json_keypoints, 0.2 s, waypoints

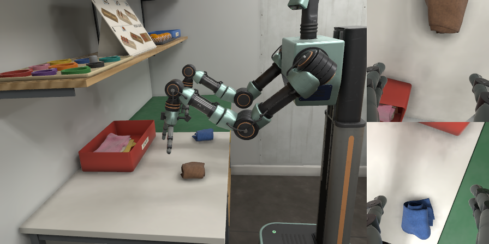R 628 -215 146, 19 8 -98, 37 -93 0, 126, tips 0 -75 145, 12 74 147, -12 74 147. L 628 190 146, 20 6 -98, -28 96 0, 126, tips 0 75 145, 12 -74 147, -12 -74 147. Base. Camera 340 1311 630, 18 -93 -32, -98 -16 -7
{"right": {"points": [605.2, -224.3, 262.9, 601.2, -147.2, 145.5, 655.4, -282.9, 145.6], "thumb": [0.0, -75.0, 145.2], "index": [11.5, 74.1, 146.5], "middle": [-11.5, 74.1, 146.6]}, "left": {"points": [604.3, 182.2, 263.6, 607.5, 259.8, 146.5, 649.1, 119.7, 146.1], "thumb": [0.0, 75.3, 145.1], "index": [11.5, -74.3, 146.6], "middle": [-11.5, -73.8, 146.6]}, "base": [0.0, 0.0, 0.000]}

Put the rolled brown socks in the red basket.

{"right": {"points": [605.7, -223.5, 262.0, 602.1, -146.6, 144.5, 656.4, -282.2, 144.8], "thumb": [0.0, -75.0, 145.1], "index": [11.5, 74.0, 146.6], "middle": [-11.5, 74.0, 146.6]}, "left": {"points": [605.6, 183.1, 263.2, 608.7, 260.5, 146.0, 650.3, 120.4, 145.6], "thumb": [0.0, 75.2, 145.1], "index": [11.5, -74.2, 146.7], "middle": [-11.5, -74.4, 146.6]}, "base": [-75.3, -6.6, -0.004]}
